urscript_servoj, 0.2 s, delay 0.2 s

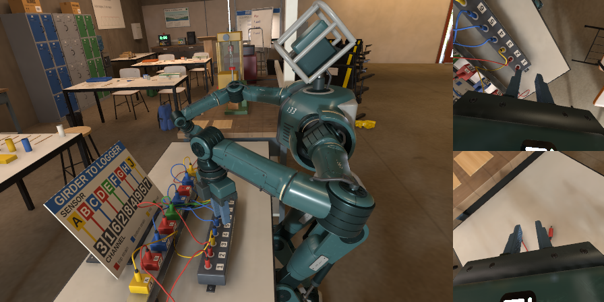R joints 97 22 -121 54 92 -109 -31, 530 -334 128, -37 -57 -73, -84 54 1, 29. L joints 140 89 -123 116 -76 107 -110, 323 407 225, -7 -6 -100, -64 77 0, 29. Torso joints 369. Base. Camera 215 967 672, 13 -90 -42, -99 -12 -6
servoj([1.6905, 0.3813, -2.1143, 0.9482, 1.6000, -1.9031, -0.5395]) # right
rq_move(189) # right
servoj([2.4381, 1.5513, -2.1468, 2.0307, -1.3339, 1.8590, -1.9254]) # left
rq_move(189) # left
set_torso([0.369])
set_base([0.000, 0.000, 0.0000])

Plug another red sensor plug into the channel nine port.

servoj([1.5477, 0.2183, -2.1866, 0.8058, 1.3809, -1.7464, -0.7752]) # right
servoj([2.4411, 1.5518, -2.1506, 2.0309, -1.3337, 1.8582, -1.9256]) # left
set_base([0.000, 0.000, 0.0001])
